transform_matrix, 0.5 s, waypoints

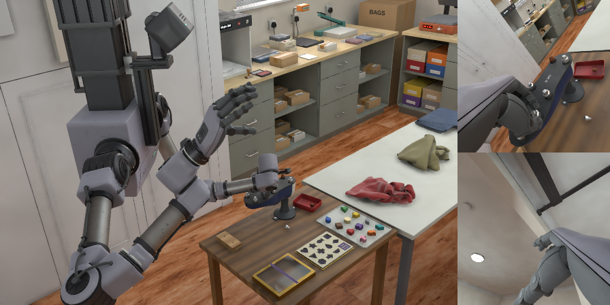R 429 -272 830, 91 40 9, 0 -23 97, 96, tips 15 -12 123, 26 105 124, 5 106 125, -16 106 122, -40 102 103. L 420 378 192, 0 0 -100, 31 -95 0, 14, tips 15 -32 124, 22 -61 125, 5 -60 125, -11 -40 66, -27 -37 59. Base. Camera 514 -1243 1232, -13 88 -46, 99 11 -7
right matrix: -0.407 0.000 0.914 0.429 0.889 -0.229 0.396 -0.272 0.209 0.973 0.093 0.830; gripper: 0.096; thumb: 0.015 -0.012 0.123; index: 0.026 0.105 0.124; middle: 0.005 0.106 0.125; ring: -0.016 0.106 0.122; little: -0.040 0.102 0.103
left matrix: 0.951 0.309 0.000 0.420 0.309 -0.951 0.001 0.378 0.000 -0.001 -1.000 0.192; gripper: 0.014; thumb: 0.015 -0.032 0.124; index: 0.022 -0.061 0.125; middle: 0.005 -0.060 0.125; ring: -0.011 -0.040 0.066; little: -0.027 -0.037 0.059
base: 0.000 0.000 0.000

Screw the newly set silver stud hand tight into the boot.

right matrix: -0.406 0.000 0.914 0.429 0.889 -0.231 0.395 -0.272 0.211 0.973 0.094 0.830
left matrix: 0.957 0.292 0.000 0.420 0.292 -0.957 0.001 0.378 0.000 0.000 -1.000 0.192; gripper: 0.000; thumb: 0.017 -0.051 0.118; index: 0.021 -0.051 0.123; middle: 0.005 -0.051 0.122; ring: -0.011 -0.040 0.062; little: -0.027 -0.037 0.056
